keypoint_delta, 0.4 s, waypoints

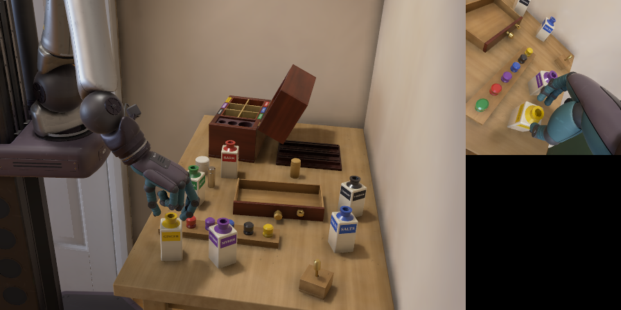R -105 559 853, 0 100 0, 100 0 -9, 38, tips 15 21 125, 24 74 126, 6 74 125, -10 40 66, -21 39 59. Base. Camera 667, 1 45 89, 100 -3 0

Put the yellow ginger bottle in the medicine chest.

R501514500514501498485501500t500507500i500490500m500492500r500500499l499500500 B500500500
